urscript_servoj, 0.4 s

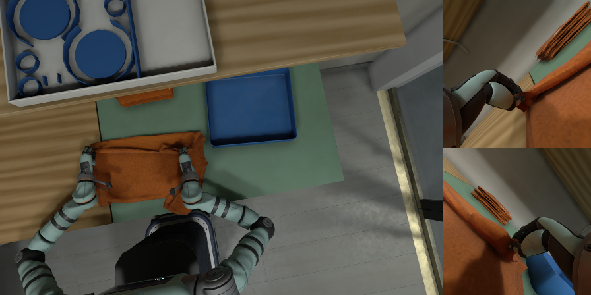R joints 26 43 -40 122 2 -77 90, 523 -173 49, 56 1 -83, 83 -1 56, 0, tips 15 37 103, 18 49 105, 5 42 103. L joints 37 46 -45 108 3 -67 93, 591 191 41, 57 0 -82, -82 0 -57, 0, tips 14 -37 103, 18 -48 105, 5 -44 104. Torso joints 213. Base. Camera 381 -298 1244, 11 -2 -99, -18 -98 0
servoj([0.4615, 0.7496, -0.7066, 2.1331, 0.0330, -1.3415, 1.5777]) # right
rq_move(255) # right
set_thumb([0.015, 0.037, 0.103]) # right
set_index([0.018, 0.049, 0.105]) # right
set_middle([0.005, 0.042, 0.103]) # right
servoj([0.6458, 0.8050, -0.7809, 1.8837, 0.0583, -1.1670, 1.6263]) # left
rq_move(255) # left
set_thumb([0.014, -0.037, 0.103]) # left
set_index([0.018, -0.048, 0.105]) # left
set_middle([0.005, -0.044, 0.104]) # left
set_torso([0.213])
set_base([0.000, 0.000, 0.0000])

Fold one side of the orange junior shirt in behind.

servoj([0.4469, 0.7459, -0.7133, 2.1379, 0.0110, -1.3420, 1.5813]) # right
set_thumb([0.018, 0.066, 0.084]) # right
set_index([0.016, 0.025, 0.093]) # right
set_middle([0.004, 0.036, 0.099]) # right
servoj([0.6349, 0.8037, -0.7805, 1.8871, 0.0345, -1.1610, 1.6353]) # left
set_thumb([0.018, -0.065, 0.085]) # left
set_index([0.016, -0.025, 0.093]) # left
set_middle([0.004, -0.035, 0.099]) # left
set_base([0.000, 0.000, -0.0001])
